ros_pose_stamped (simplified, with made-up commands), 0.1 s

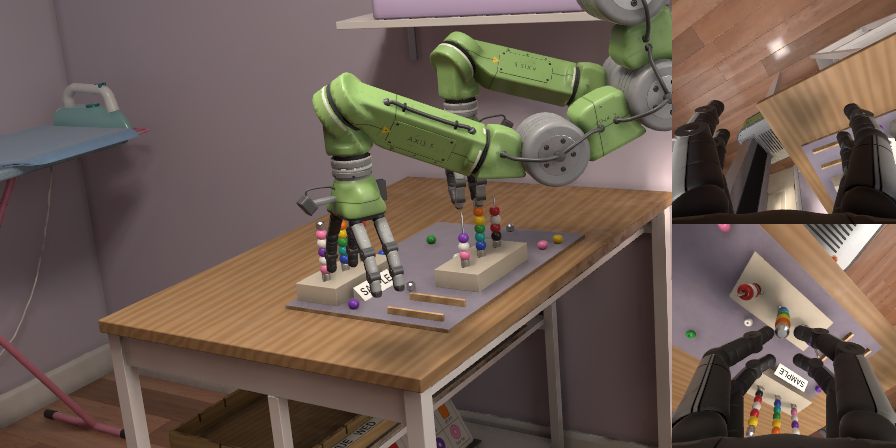R 441 9 155, 1 0 -100, -59 80 -1, 21, tips 18 -18 146, 18 19 146, -18 18 146, -18 -18 146. L 408 435 157, 0 0 -100, 84 -54 0, 126, tips 18 74 147, 18 -74 147, -18 -74 147, -18 74 147. Base. Camera -432 1773 676, 53 -80 -27, -85 -52 -11
right_pose: {position: {x: 0.4408, y: 0.0089, z: 0.1545}, orientation: {x: -0.313, y: 0.950, z: -0.003, w: 0.004}}
right_gripper: {position: 0.0208}
right_thumb: {thumb_x: 0.0185, thumb_y: -0.0182, thumb_z: 0.1465}
right_index: {index_x: 0.0184, index_y: 0.0186, index_z: 0.1463}
right_middle: {middle_x: -0.0184, middle_y: 0.0181, middle_z: 0.1464}
right_ring: {ring_x: -0.0184, ring_y: -0.0180, ring_z: 0.1465}
left_pose: {position: {x: 0.4085, y: 0.4353, z: 0.1572}, orientation: {x: 0.878, y: 0.480, z: -0.003, w: 0.001}}
left_gripper: {position: 0.1261}
left_thumb: {thumb_x: 0.0184, thumb_y: 0.0740, thumb_z: 0.1466}
left_index: {index_x: 0.0184, index_y: -0.0741, index_z: 0.1465}
left_middle: {middle_x: -0.0184, middle_y: -0.0741, middle_z: 0.1465}
left_ring: {ring_x: -0.0184, ring_y: 0.0741, ring_z: 0.1465}
base: {forward: 0.0000, left: 0.0000, turn_left: 0.000}

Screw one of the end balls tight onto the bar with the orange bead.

right_pose: {position: {x: 0.4340, y: 0.0143, z: 0.1549}, orientation: {x: -0.537, y: 0.843, z: -0.002, w: 0.004}}
right_gripper: {position: 0.0207}
right_thumb: {thumb_x: 0.0185, thumb_y: -0.0176, thumb_z: 0.1464}
right_index: {index_x: 0.0184, index_y: 0.0187, index_z: 0.1462}
right_middle: {middle_x: -0.0184, middle_y: 0.0177, middle_z: 0.1459}
right_ring: {ring_x: -0.0184, ring_y: -0.0176, ring_z: 0.1460}
left_pose: {position: {x: 0.4083, y: 0.4352, z: 0.1571}, orientation: {x: 0.878, y: 0.480, z: -0.002, w: 0.002}}
